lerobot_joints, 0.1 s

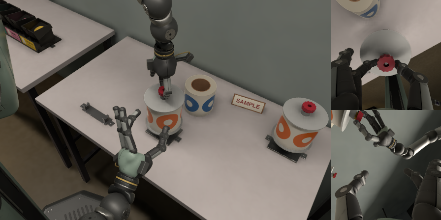R joints -36 27 -8 112 -11 48 -28, 389 -153 1110, 70 57 42, -66 31 68, 84, tips 0 -51 145, 23 99 133, 0 50 147, -23 102 129. L joints 106 5 -129 93 -51 14 -105, 513 19 1033, -1 -1 -100, -22 -97 2, 32, tips 0 26 144, 23 -79 144, 0 -24 146, -23 -89 140. Torso joints 914. Base. Camera 216 -582 1682, 30 59 -75, 90 -45 0
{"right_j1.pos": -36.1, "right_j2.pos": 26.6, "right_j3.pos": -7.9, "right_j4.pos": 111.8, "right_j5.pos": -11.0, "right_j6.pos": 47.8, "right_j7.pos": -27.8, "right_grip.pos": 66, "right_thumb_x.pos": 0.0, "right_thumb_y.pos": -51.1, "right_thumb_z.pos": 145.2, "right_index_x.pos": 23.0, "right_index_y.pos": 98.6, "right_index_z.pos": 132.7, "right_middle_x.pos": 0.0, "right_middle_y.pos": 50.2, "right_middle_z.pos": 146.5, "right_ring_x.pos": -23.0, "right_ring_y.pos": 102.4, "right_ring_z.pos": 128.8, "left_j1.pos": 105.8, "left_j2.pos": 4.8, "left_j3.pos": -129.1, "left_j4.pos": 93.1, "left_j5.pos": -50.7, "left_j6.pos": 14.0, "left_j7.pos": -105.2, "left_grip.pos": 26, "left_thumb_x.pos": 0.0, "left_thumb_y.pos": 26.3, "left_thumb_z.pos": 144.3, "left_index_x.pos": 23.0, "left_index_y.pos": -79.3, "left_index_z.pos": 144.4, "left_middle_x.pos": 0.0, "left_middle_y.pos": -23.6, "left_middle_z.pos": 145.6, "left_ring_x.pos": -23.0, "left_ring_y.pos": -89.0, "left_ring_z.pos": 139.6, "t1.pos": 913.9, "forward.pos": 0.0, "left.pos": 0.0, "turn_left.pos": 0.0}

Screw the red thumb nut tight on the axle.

{"right_j1.pos": -36.1, "right_j2.pos": 26.6, "right_j3.pos": -7.9, "right_j4.pos": 111.6, "right_j5.pos": -11.0, "right_j6.pos": 48.0, "right_j7.pos": -27.8, "right_grip.pos": 67, "right_thumb_x.pos": 0.0, "right_thumb_y.pos": -51.4, "right_thumb_z.pos": 145.2, "right_index_x.pos": 23.0, "right_index_y.pos": 101.7, "right_index_z.pos": 129.6, "right_middle_x.pos": 0.0, "right_middle_y.pos": 50.5, "right_middle_z.pos": 146.5, "right_ring_x.pos": -23.0, "right_ring_y.pos": 101.9, "right_ring_z.pos": 129.0, "left_j1.pos": 105.7, "left_j2.pos": 4.7, "left_j3.pos": -129.0, "left_j4.pos": 92.8, "left_j5.pos": -51.0, "left_j6.pos": 14.3, "left_j7.pos": -113.3, "left_grip.pos": 14, "left_thumb_x.pos": 0.0, "left_thumb_y.pos": -2.6, "left_thumb_z.pos": 131.5, "left_index_x.pos": 23.0, "left_index_y.pos": -78.0, "left_index_z.pos": 144.6, "left_middle_x.pos": 0.0, "left_middle_y.pos": 19.2, "left_middle_z.pos": 122.8, "left_ring_x.pos": -23.0, "left_ring_y.pos": -83.0, "left_ring_z.pos": 142.6, "t1.pos": 915.0, "forward.pos": 0.0, "left.pos": 0.1, "turn_left.pos": 0.0}
